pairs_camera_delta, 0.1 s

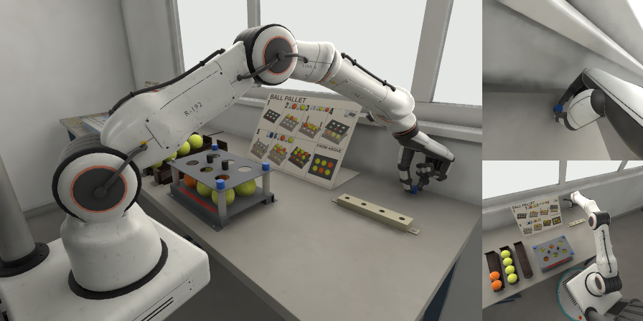R 536 77 849, 5 93 37, 99 -9 9, 5, tips 21 46 176, 23 84 178, 9 62 99, -14 57 89, -30 56 80. Base. Camera 436, -4 -93 -37

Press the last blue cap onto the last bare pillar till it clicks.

position x=-16 y=-13 z=-12 rotation rx=-0.2 ry=-2.8 rz=-1.0 grip=-5 thumb thumb_x=+2 thumb_y=+16 thumb_z=-5 index index_x=+2 index_y=-15 index_z=-5 middle middle_x=+0 middle_y=+0 middle_z=-4 ring ring_x=+0 ring_y=+1 ring_z=-4 little little_x=+0 little_y=+1 little_z=-3 | base forward=+0 left=+0 turn_left=+0.0
